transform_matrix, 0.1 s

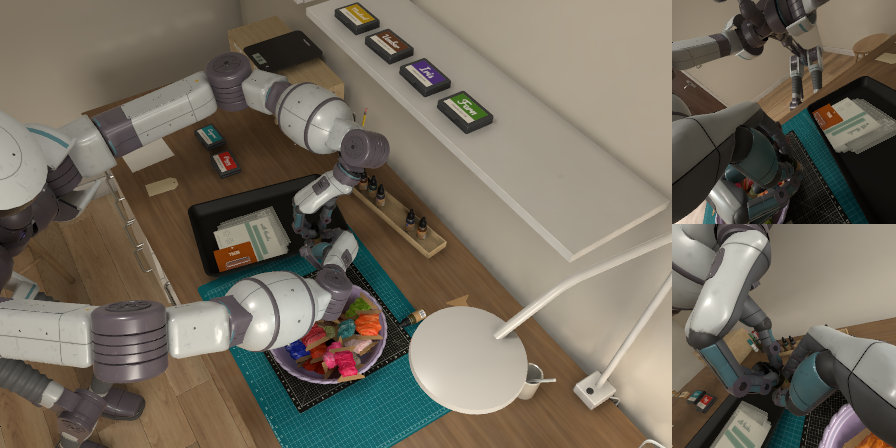R 726 281 169, -66 54 -52, 63 78 1, 9, tips 23 36 153, 24 75 155, 9 56 79. L 717 285 213, 0 0 -100, 77 63 0, 10, tips 21 -41 153, 34 -72 154, 9 -71 154. Camera 1001 -659 1359, -16 64 -76, 97 24 0
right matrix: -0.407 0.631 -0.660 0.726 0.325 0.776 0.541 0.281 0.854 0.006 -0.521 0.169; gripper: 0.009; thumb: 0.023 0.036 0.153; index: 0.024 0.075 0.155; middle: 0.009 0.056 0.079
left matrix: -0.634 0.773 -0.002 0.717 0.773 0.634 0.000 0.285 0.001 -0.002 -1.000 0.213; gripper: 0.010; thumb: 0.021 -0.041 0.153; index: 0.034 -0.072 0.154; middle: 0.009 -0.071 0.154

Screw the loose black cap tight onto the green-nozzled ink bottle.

right matrix: -0.404 0.633 -0.660 0.727 0.327 0.774 0.543 0.282 0.854 0.004 -0.520 0.168; gripper: 0.000; thumb: 0.028 0.073 0.139; index: 0.031 0.040 0.139; middle: 0.009 0.055 0.080
left matrix: -0.637 0.771 -0.003 0.716 0.771 0.637 0.003 0.285 0.005 0.000 -1.000 0.213; gripper: 0.008; thumb: 0.021 -0.042 0.152
